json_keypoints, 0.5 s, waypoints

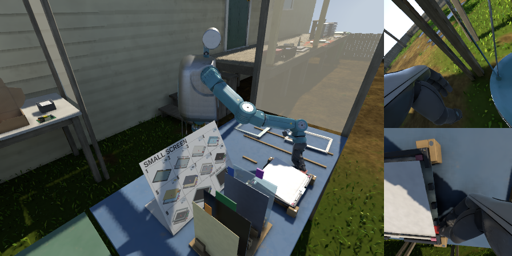R 437 -702 889, -9 -96 -25, 4 25 -97, 0, tips 15 40 124, 21 48 125, 6 51 126. L 90 256 563, 0 0 -100, -98 21 0, 40, tips 15 -19 125, 21 -75 125, 4 -75 126. Base. Camera -123 -1368 1552, 4 86 -50, 100 -7 -4
{"right": {"points": [447.3, -586.4, 919.0, 436.3, -704.5, 898.3, 437.0, -699.5, 878.9], "thumb": [14.8, 39.8, 124.0], "index": [21.3, 48.0, 124.9], "middle": [6.2, 51.0, 125.7]}, "left": {"points": [89.9, 256.2, 682.5, 60.4, 262.7, 562.5, 119.5, 249.7, 562.5], "thumb": [15.2, -19.1, 124.6], "index": [21.0, -74.5, 124.9], "middle": [4.2, -74.5, 125.5]}, "base": [0.0, 0.0, 0.000]}

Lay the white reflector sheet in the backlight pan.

{"right": {"points": [447.3, -586.7, 915.1, 436.2, -704.8, 894.3, 436.8, -699.8, 874.9], "thumb": [14.8, 36.8, 123.6], "index": [21.3, 56.4, 126.7], "middle": [7.5, 54.9, 125.9]}, "left": {"points": [90.0, 255.6, 682.5, 60.3, 262.3, 562.6, 119.7, 249.3, 562.5], "thumb": [15.4, -18.9, 123.8], "index": [21.0, -74.3, 124.8], "middle": [4.2, -75.0, 125.0]}, "base": [-0.1, -0.2, 0.000]}
